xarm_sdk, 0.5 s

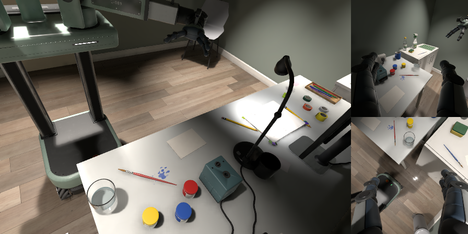R 517 -186 1121, 32 30 -90, 70 -71 1, 126, tips 0 -75 146, 12 74 147, -12 74 147. L 498 423 1115, 67 -74 -7, -74 -67 3, 126, tips 0 75 145, 12 -74 147, -12 -74 147. Camera 999 3 1392, -55 46 -70, 54 83 12
right.set_servo_cartesian([517.3, -186.1, 1120.8, 179.2, -25.8, 44.8])
right.set_gripper_position(850)
right.move_thumb(0.0, -74.9, 145.6)
right.move_index(11.5, 73.6, 146.7)
right.move_middle(-11.5, 73.6, 146.7)
left.set_servo_cartesian([497.5, 423.0, 1115.4, 158.3, -85.7, -26.1])
left.set_gripper_position(850)
left.move_thumb(0.0, 75.2, 145.4)
left.move_index(11.5, -74.1, 146.5)
left.move_middle(-11.5, -74.1, 146.5)

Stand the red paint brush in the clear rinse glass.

right.set_servo_cartesian([517.1, -186.2, 1065.0, 179.2, -25.8, 44.8])
left.set_servo_cartesian([497.7, 423.3, 1059.8, 158.2, -85.7, -26.1])
